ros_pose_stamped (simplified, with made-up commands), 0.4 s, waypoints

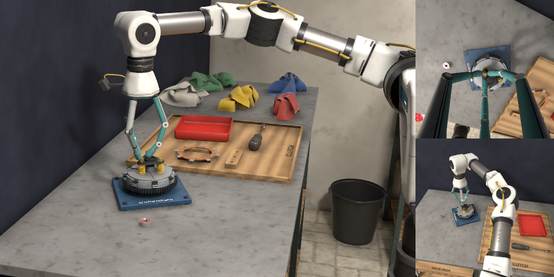R 676 28 114, 0 0 -100, -17 -99 0, 16, tips 0 -14 200, 12 7 199, -12 8 199. Base. Camera 274 1241 609, 18 -92 -34, -98 -20 2
pose: {position: {x: 0.6763, y: 0.0283, z: 0.1135}, orientation: {x: -0.997, y: 0.084, z: 0.001, w: 0.000}}
gripper: {position: 0.0158}
thumb: {thumb_x: 0.0000, thumb_y: -0.0141, thumb_z: 0.1995}
index: {index_x: 0.0124, index_y: 0.0075, index_z: 0.1995}
middle: {middle_x: -0.0122, middle_y: 0.0075, middle_z: 0.1992}
base: {forward: 0.0000, left: 0.0000, turn_left: 0.000}

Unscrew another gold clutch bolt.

pose: {position: {x: 0.6763, y: 0.0287, z: 0.1142}, orientation: {x: -0.808, y: 0.589, z: 0.002, w: 0.002}}
thumb: {thumb_x: 0.0000, thumb_y: -0.0142, thumb_z: 0.1995}
index: {index_x: 0.0126, index_y: 0.0074, index_z: 0.1994}
middle: {middle_x: -0.0123, middle_y: 0.0076, middle_z: 0.1991}
base: {forward: -0.0001, left: 0.0000, turn_left: 0.000}
